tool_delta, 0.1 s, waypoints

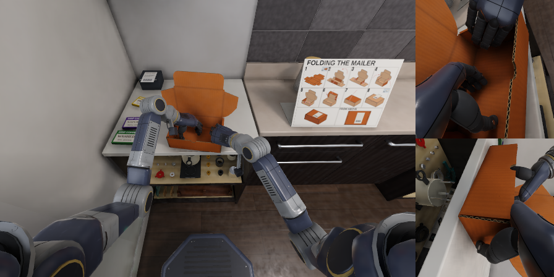R 60 530 448, 12 65 75, -97 -7 22, 11, tips 15 33 123, 21 56 124, 4 63 125, -13 65 121, -28 60 110. L -78 538 460, -1 100 5, -89 1 -46, 59, tips 13 -10 124, 21 -85 125, 4 -83 125, -12 -85 122, -28 -86 109. Base. Camera 555, 0 77 63, 100 0 0

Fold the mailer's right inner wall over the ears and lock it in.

R508497517500497498495t501504500i500497500m500498500r500500500l501498499 L502501516501502502498t503499501i501502500m500500500r500500500l500500500 B500500500
